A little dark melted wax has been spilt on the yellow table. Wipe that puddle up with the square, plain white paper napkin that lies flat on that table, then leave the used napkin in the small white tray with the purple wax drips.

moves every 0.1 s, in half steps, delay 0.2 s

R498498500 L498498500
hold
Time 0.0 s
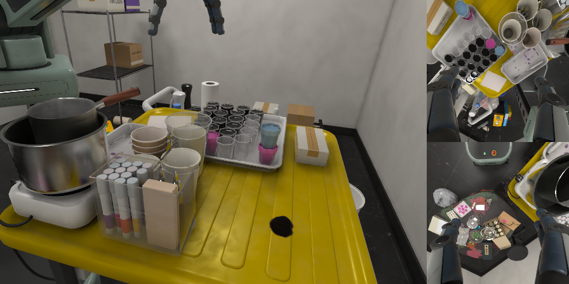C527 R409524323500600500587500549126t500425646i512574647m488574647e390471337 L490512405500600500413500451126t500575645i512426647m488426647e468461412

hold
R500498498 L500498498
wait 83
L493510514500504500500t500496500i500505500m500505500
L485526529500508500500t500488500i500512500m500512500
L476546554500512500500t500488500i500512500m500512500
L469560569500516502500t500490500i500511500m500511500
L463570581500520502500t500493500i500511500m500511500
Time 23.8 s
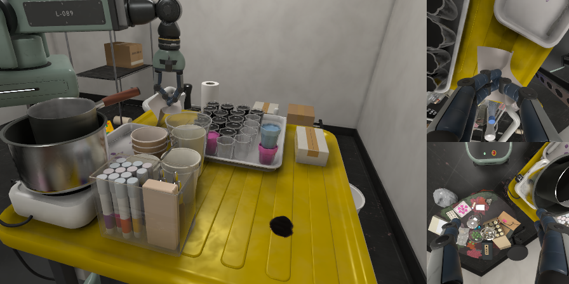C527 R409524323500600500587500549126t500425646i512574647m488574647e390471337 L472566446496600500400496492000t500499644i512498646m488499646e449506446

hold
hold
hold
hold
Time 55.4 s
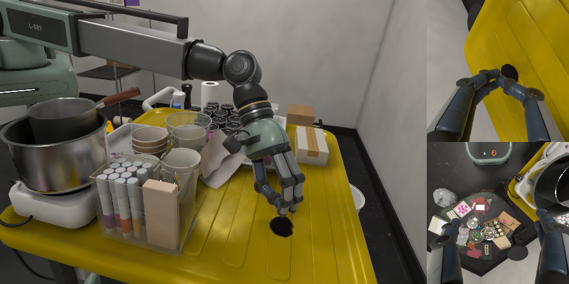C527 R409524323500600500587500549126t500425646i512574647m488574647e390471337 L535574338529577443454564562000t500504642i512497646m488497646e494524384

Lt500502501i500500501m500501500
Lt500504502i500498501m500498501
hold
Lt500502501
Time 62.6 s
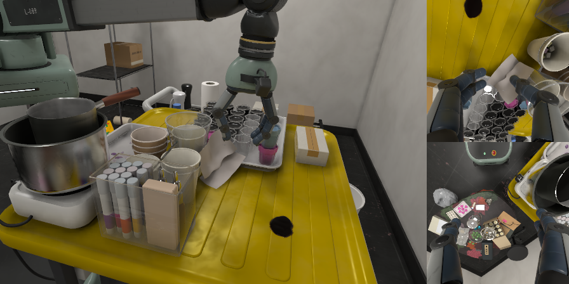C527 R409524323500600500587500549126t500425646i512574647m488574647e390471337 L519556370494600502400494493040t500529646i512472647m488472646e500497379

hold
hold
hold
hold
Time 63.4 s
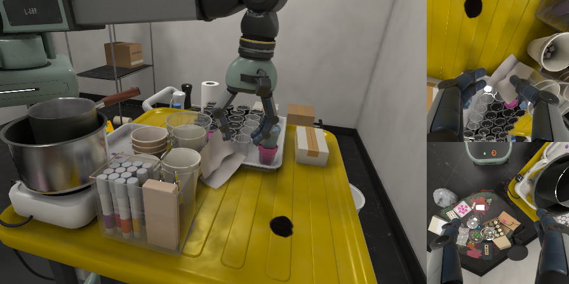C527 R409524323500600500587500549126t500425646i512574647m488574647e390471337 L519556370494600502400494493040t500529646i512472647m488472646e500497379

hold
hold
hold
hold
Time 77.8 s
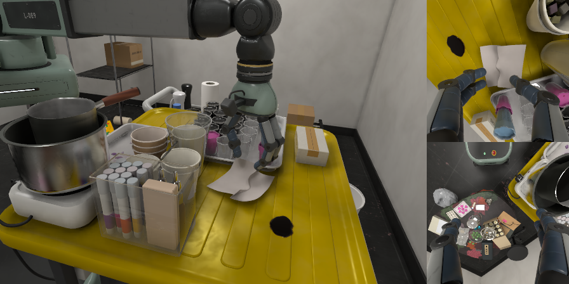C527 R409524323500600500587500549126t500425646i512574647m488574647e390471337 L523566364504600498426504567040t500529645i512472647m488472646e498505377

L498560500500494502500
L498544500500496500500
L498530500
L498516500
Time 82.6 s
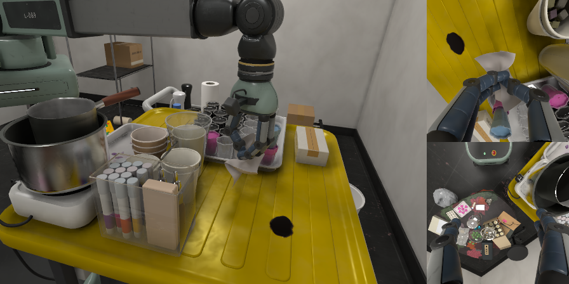C527 R409524323500600500587500549126t500425646i512574647m488574647e390471337 L522564364502600499422503563000t500512643i512511640m488502645e499504377

hold
hold
hold
hold
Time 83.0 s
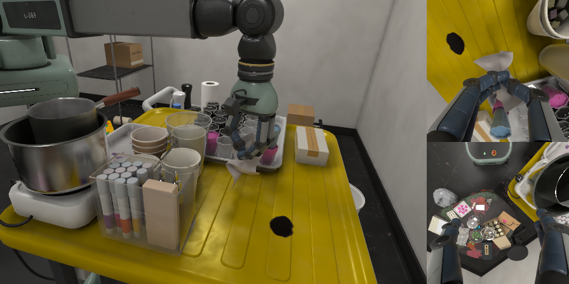C527 R409524323500600500587500549126t500425646i512574647m488574647e390471337 L522564364502600499422503563000t500512643i512511640m488502645e499504377

hold
hold
Lt500480489
hold
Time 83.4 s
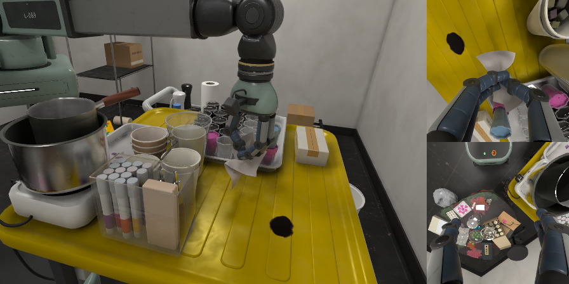C527 R409524323500600500587500549126t500425646i512574647m488574647e390471337 L522564364502600499422503563000t500512643i512511640m488502646e499504377

hold
hold
hold
hold
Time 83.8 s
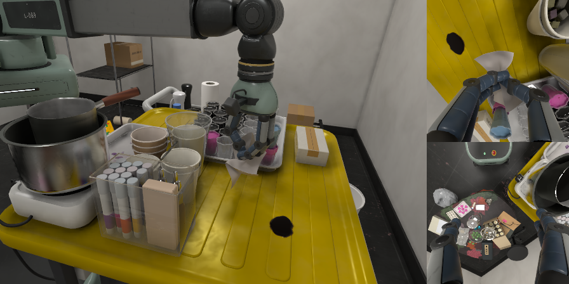C527 R409524323500600500587500549126t500425646i512574647m488574647e390471337 L522564364502600499422503563000t500512643i512511640m488502646e499504377

hold
hold
hold
hold
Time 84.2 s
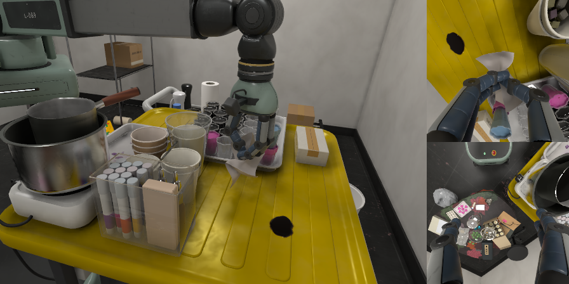C527 R409524323500600500587500549126t500425646i512574647m488574647e390471337 L522564364502600499422503563000t500512643i512511640m488502646e499504377

hold
hold
hold
hold
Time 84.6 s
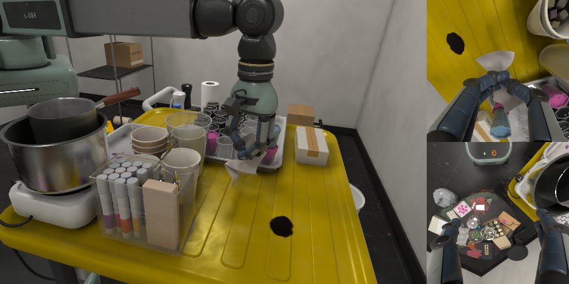C527 R409524323500600500587500549126t500425646i512574647m488574647e390471337 L522564364502600499422503563000t500512643i512511640m488502646e499504377

hold
hold
hold
hold
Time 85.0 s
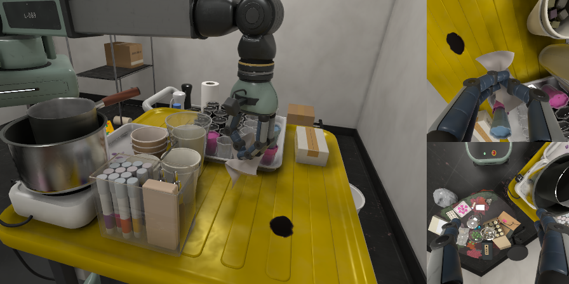C527 R409524323500600500587500549126t500425646i512574647m488574647e390471337 L522564364502600499422503563000t500512643i512511640m488502646e499504377

hold
hold
hold
hold
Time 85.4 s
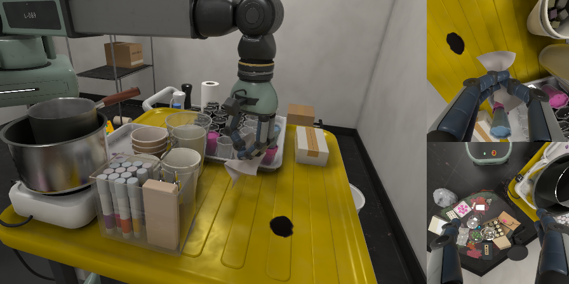C527 R409524323500600500587500549126t500425646i512574647m488574647e390471337 L522564364502600499422503563000t500512643i512511640m488502646e499504377

hold
hold
hold
hold
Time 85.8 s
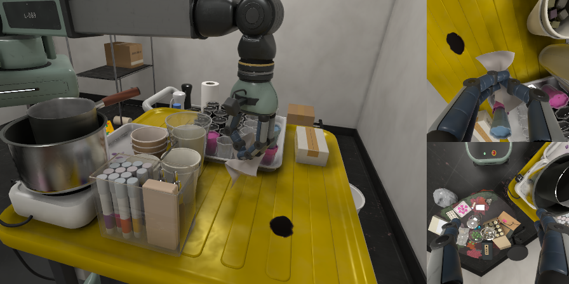C527 R409524323500600500587500549126t500425646i512574647m488574647e390471337 L522564364502600499422503563000t500512643i512511640m488502646e499504377

hold
hold
hold
hold
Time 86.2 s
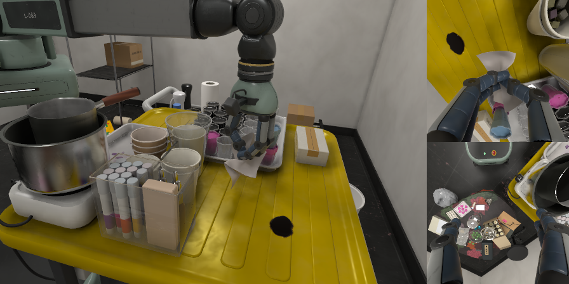C527 R409524323500600500587500549126t500425646i512574647m488574647e390471337 L522564364502600499422503563000t500512643i512511640m488502646e499504377

hold
hold
hold
hold
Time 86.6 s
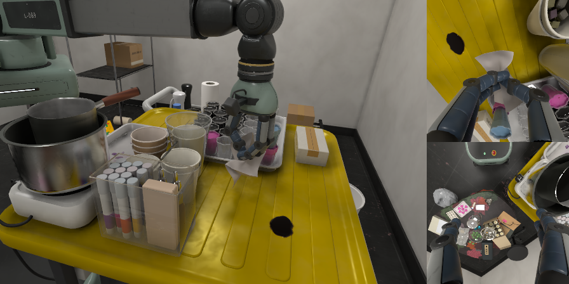C527 R409524323500600500587500549126t500425646i512574647m488574647e390471337 L522564364502600499422503563000t500512643i512511640m488502646e499504377

hold
hold
hold
hold
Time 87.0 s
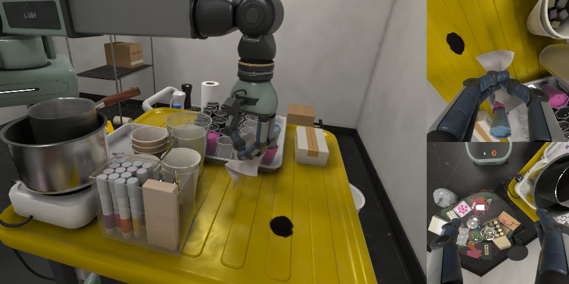C527 R409524323500600500587500549126t500425646i512574647m488574647e390471337 L522564364502600499422503563000t500512643i512511640m488502646e499504377

hold
hold
hold
hold
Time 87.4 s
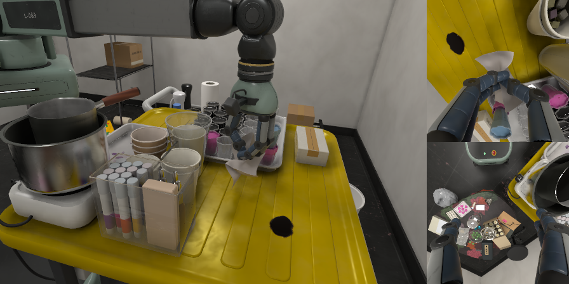C527 R409524323500600500587500549126t500425646i512574647m488574647e390471337 L522564364502600499422503563000t500512643i512511640m488502646e499504377

hold
hold
hold
hold
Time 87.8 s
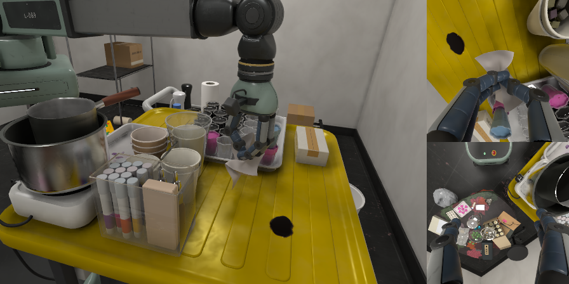C527 R409524323500600500587500549126t500425646i512574647m488574647e390471337 L522564364502600499422503563000t500512643i512511640m488502646e499504377

hold
hold
hold
hold
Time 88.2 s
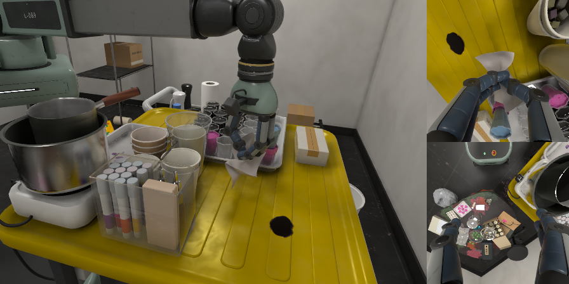C527 R409524323500600500587500549126t500425646i512574647m488574647e390471337 L522564364502600499422503563000t500512643i512511640m488502646e499504377

hold
hold
hold
hold
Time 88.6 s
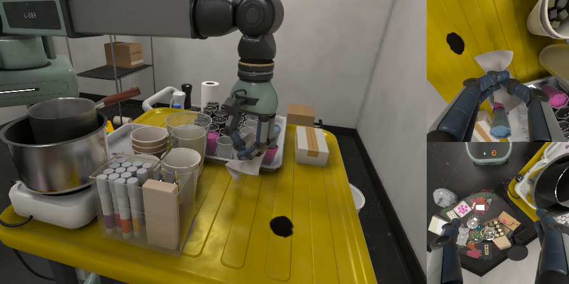C527 R409524323500600500587500549126t500425646i512574647m488574647e390471337 L522564364502600499422503563000t500512643i512511640m488502646e499504377

hold
hold
hold
hold
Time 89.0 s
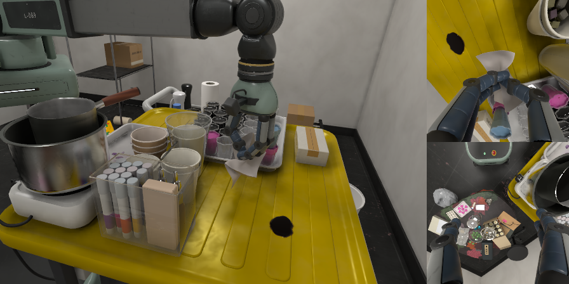C527 R409524323500600500587500549126t500425646i512574647m488574647e390471337 L522564364502600499422503563000t500512643i512511640m488502646e499504377

hold
hold
hold
hold
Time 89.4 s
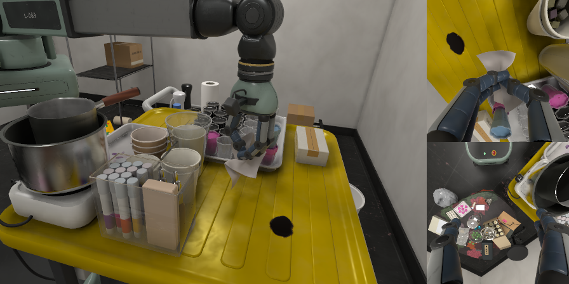C527 R409524323500600500587500549126t500425646i512574647m488574647e390471337 L522564364502600499422503563000t500512643i512511640m488502646e499504377

hold
hold
hold
hold
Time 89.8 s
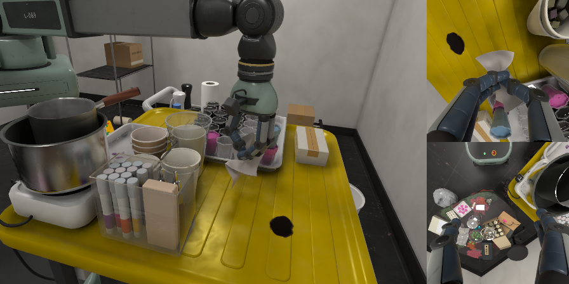C527 R409524323500600500587500549126t500425646i512574647m488574647e390471337 L522564364502600499422503563000t500512643i512511640m488502646e499504377

hold
hold
hold
hold
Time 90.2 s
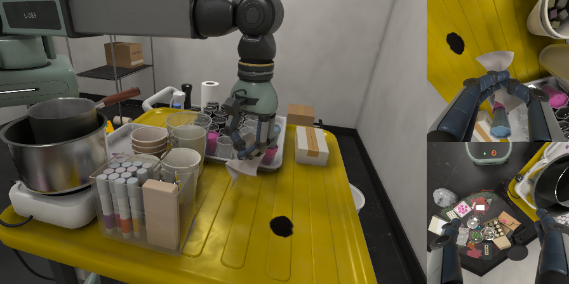C527 R409524323500600500587500549126t500425646i512574647m488574647e390471337 L522564364502600499422503563000t500512643i512511640m488502646e499504377

L502496491495504497500
L507496482490506492500
L514494469483512485500
L520494457478514480500
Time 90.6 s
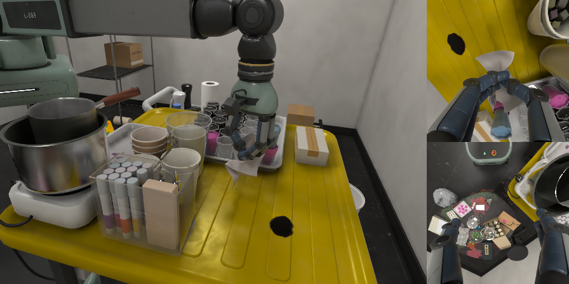C527 R409524323500600500587500549126t500425646i512574647m488574647e390471337 L523564364503600497423504563000t500512643i512511640m488502646e499504377

L523494451473518477500
L524496446471520477500
L524500448469520478500
L525504450469520478500
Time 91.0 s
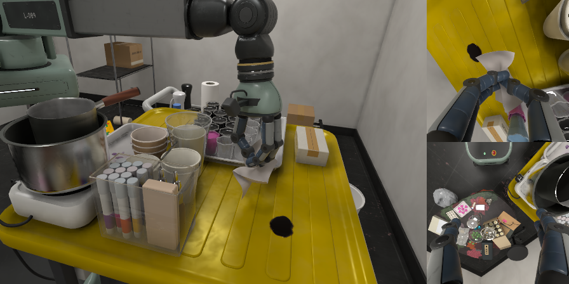C527 R409524323500600500587500549126t500425646i512574647m488574647e390471337 L527564355514597481431523569000t500512643i512511640m488502646e496505378

L523510453469518476500
L519516453471518477500
L520520457471518477500
L518524460473518479500
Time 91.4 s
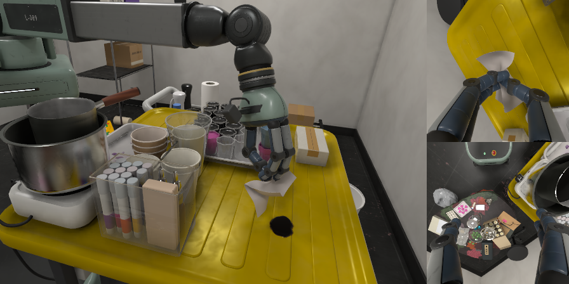C527 R409524323500600500587500549126t500425646i512574647m488574647e390471337 L531565346524590462444544570000t500512643i512511640m488502646e494510380

L517526464473516479500
L516526468476514480500
L511522475480512484500
L509516482485508489500
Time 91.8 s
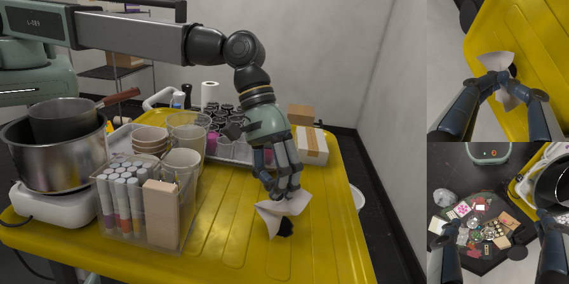C527 R409524323500600500587500549126t500425646i512574647m488574647e390471337 L535570339529579447457561567000t500512643i512511640m488501646e494520383

L504508489
hold
hold
hold
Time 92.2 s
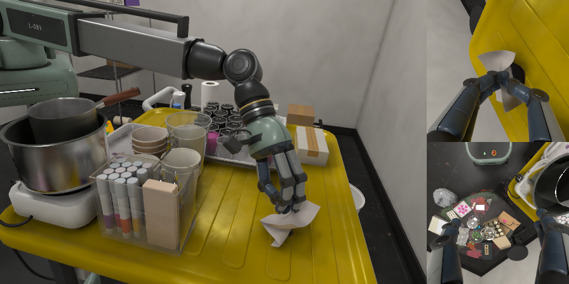C527 R409524323500600500587500549126t500425646i512574647m488574647e390471337 L536572337531574441462567564000t500512643i512511640m488501646e495524384

hold
hold
hold
hold
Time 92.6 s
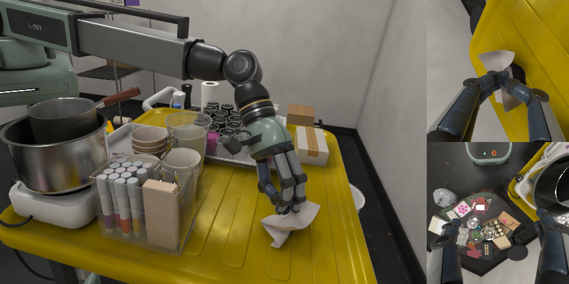C527 R409524323500600500587500549126t500425646i512574647m488574647e390471337 L536572336531574441462567564000t500512643i512511640m488501646e495524384

hold
hold
hold
hold
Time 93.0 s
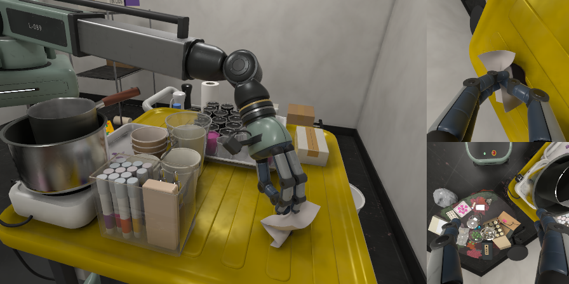C527 R409524323500600500587500549126t500425646i512574647m488574647e390471337 L536572336531574441462567564000t500512643i512511640m488501646e495524384

hold
hold
hold
hold
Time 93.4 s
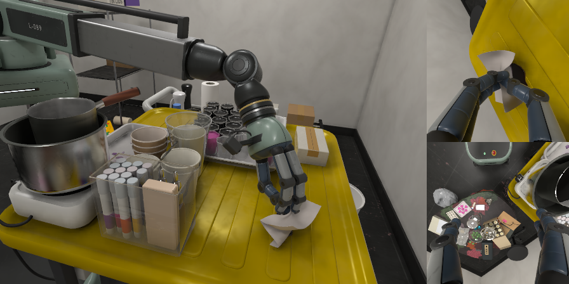C527 R409524323500600500587500549126t500425646i512574647m488574647e390471337 L536572336531574441462567564000t500512643i512511640m488501646e495524384

hold
hold
hold
hold
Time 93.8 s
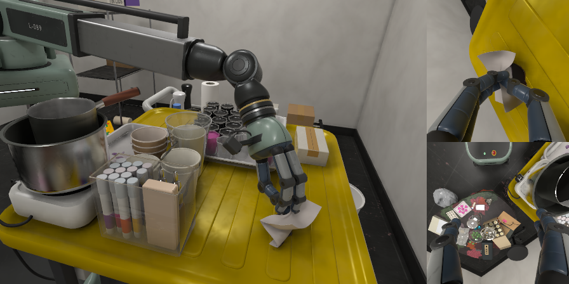C527 R409524323500600500587500549126t500425646i512574647m488574647e390471337 L536572336531574441462567564000t500511643i512511640m488501646e495524384

hold
hold
hold
hold
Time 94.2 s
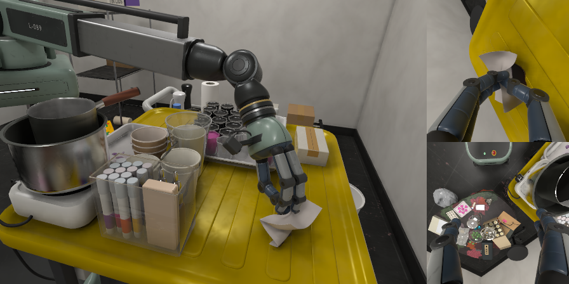C527 R409524323500600500587500549126t500425646i512574647m488574647e390471337 L536572336531574441462567564000t500511643i512511640m488501646e495524384

hold
hold
hold
hold
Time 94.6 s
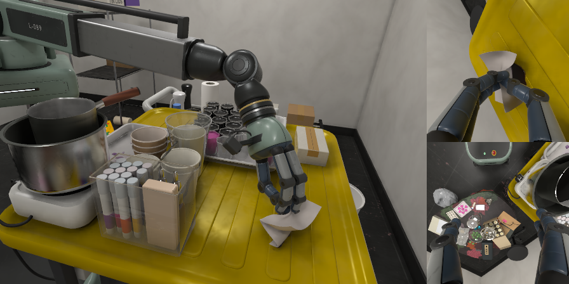C527 R409524323500600500587500549126t500425646i512574647m488574647e390471337 L536572336531574441462567564000t500511643i512511640m488501646e495524384

hold
hold
hold
hold
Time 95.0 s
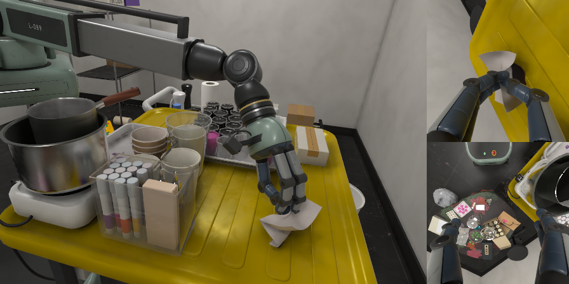C527 R409524323500600500587500549126t500425646i512574647m488574647e390471337 L536572336531574441462567564000t500511643i512511640m488501646e495524384

hold
hold
hold
hold
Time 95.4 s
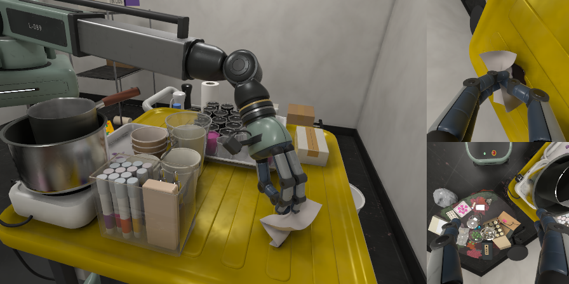C527 R409524323500600500587500549126t500425646i512574647m488574647e390471337 L536572336531574441462567564000t500511643i512511640m488501646e495524384

hold
hold
hold
hold
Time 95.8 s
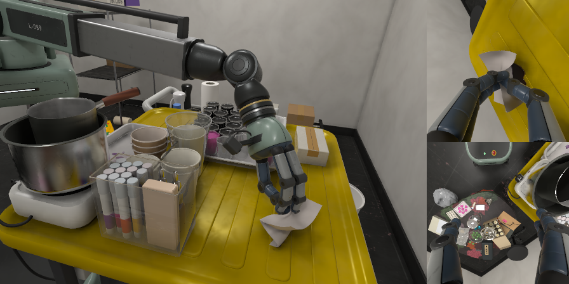C527 R409524323500600500587500549126t500425646i512574647m488574647e390471337 L536572336531574441462567564000t500511643i512511640m488501646e495524384

hold
hold
hold
hold
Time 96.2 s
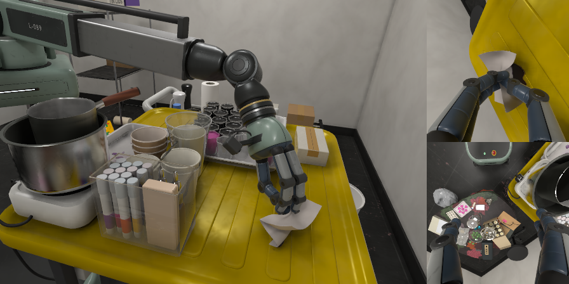C527 R409524323500600500587500549126t500425646i512574647m488574647e390471337 L536572336531574441462567564000t500511643i512511640m488501646e495524384

hold
hold
hold
hold
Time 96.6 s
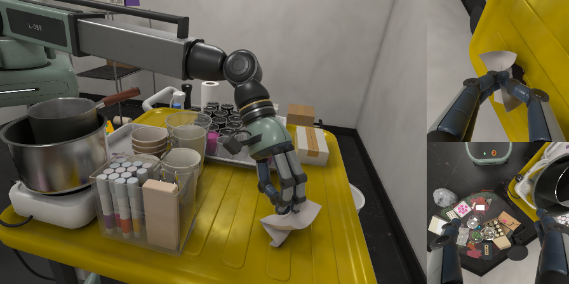C527 R409524323500600500587500549126t500425646i512574647m488574647e390471337 L536572336531574441462567564000t500511643i512511640m488501646e495524384

hold
hold
hold
hold
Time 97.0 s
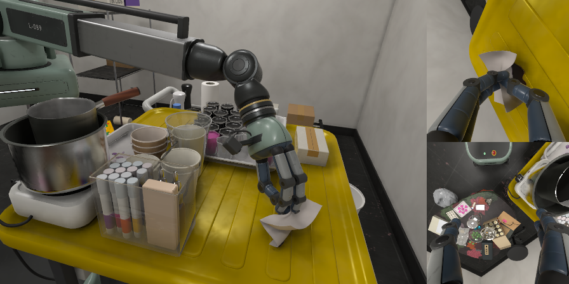C527 R409524323500600500587500549126t500425646i512574647m488574647e390471337 L536572336531574441462567564000t500511643i512511640m488501646e495524384

hold
hold
hold
hold
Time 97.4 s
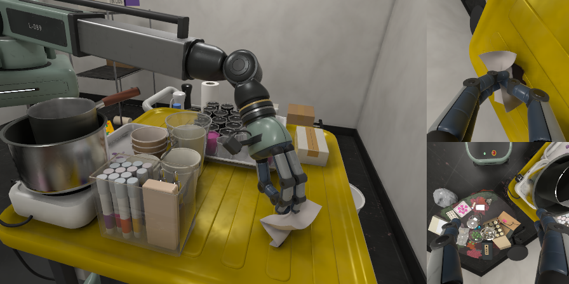C527 R409524323500600500587500549126t500425646i512574647m488574647e390471337 L536572336531574441462567564000t500511643i512511640m488501646e495524384

hold
hold
hold
hold
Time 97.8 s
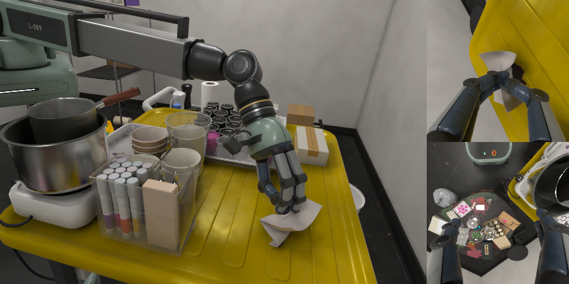C527 R409524323500600500587500549126t500425646i512574647m488574647e390471337 L536572336531574441462567564000t500511643i512511640m488501646e495524384

hold
hold
hold
hold
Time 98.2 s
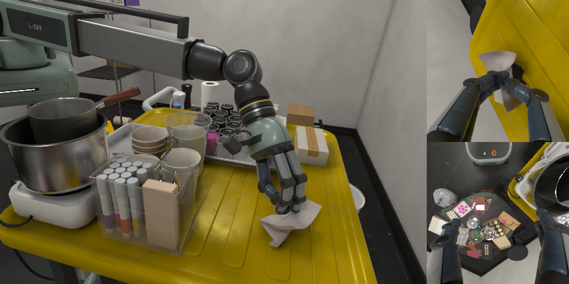C527 R409524323500600500587500549126t500425646i512574647m488574647e390471337 L536572336531574441462567564000t500511643i512511640m488501646e495524384

hold
Lm500519488
hold
hold
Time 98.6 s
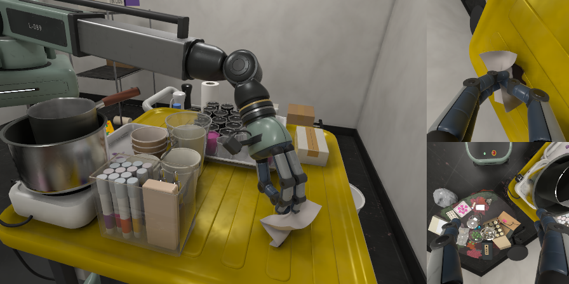C527 R409524323500600500587500549126t500425646i512574647m488574647e390471337 L536572336531574441462567564000t500511643i512511640m488501646e495524384

hold
hold
hold
hold
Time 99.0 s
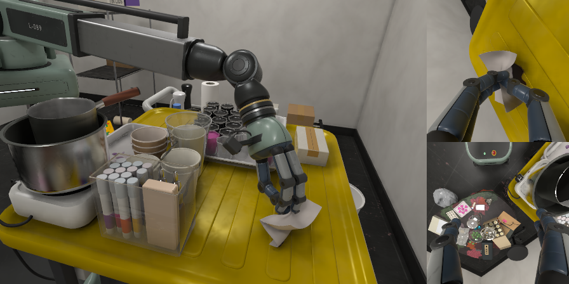C527 R409524323500600500587500549126t500425646i512574647m488574647e390471337 L536572336531574441462567564000t500511643i512511640m488501646e495524384

hold
hold
hold
hold
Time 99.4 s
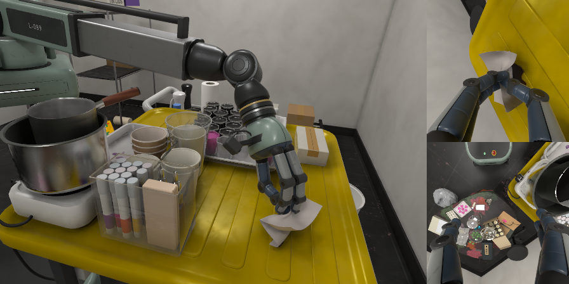C527 R409524323500600500587500549126t500425646i512574647m488574647e390471337 L536572336531574441462567564000t500511643i512511640m488501646e495524384

hold
hold
hold
hold
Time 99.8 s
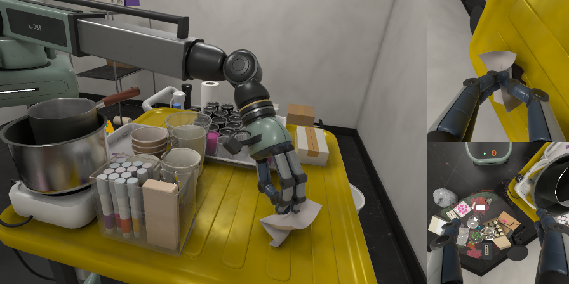C527 R409524323500600500587500549126t500425646i512574647m488574647e390471337 L536572336531574441462567564000t500511643i512511640m488501646e495524384

hold
hold
hold
hold
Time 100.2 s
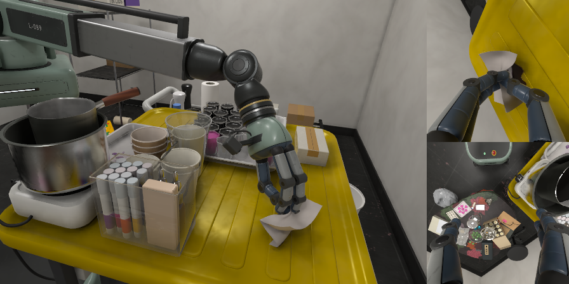C527 R409524323500600500587500549126t500425646i512574647m488574647e390471337 L536572336531574441462567564000t500511643i512511640m488501646e495524384

hold
hold
hold
hold
